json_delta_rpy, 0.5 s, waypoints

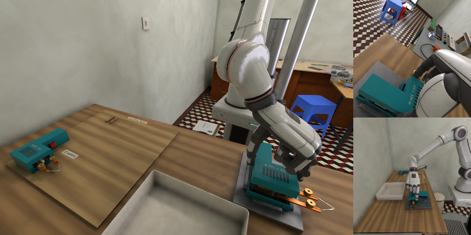R 518 214 94, 1 0 -100, -14 99 0, 63, tips 21 9 177, 21 124 178, 9 64 89, -15 61 79, -31 59 72. Base. Camera 925 174 433, -71 -48 -51, -57 82 0

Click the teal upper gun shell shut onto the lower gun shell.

{"arm": {"position": {"x": 1.3, "y": -1.6, "z": -7.5}, "rotation": {"roll": -0.2, "pitch": 4.9, "yaw": 0.0}, "grip": 0.35, "thumb": {"thumb_x": 1.4, "thumb_y": 32.2, "thumb_z": -2.9}, "index": {"index_x": 2.4, "index_y": -31.8, "index_z": -2.9}, "middle": {"middle_x": 0.0, "middle_y": 0.0, "middle_z": -0.1}, "ring": {"ring_x": -0.3, "ring_y": 0.4, "ring_z": -0.2}, "little": {"little_x": 0.6, "little_y": 0.0, "little_z": -0.1}}, "base": {"forward": 0.1, "left": 0.0, "turn_left": 0.0}}
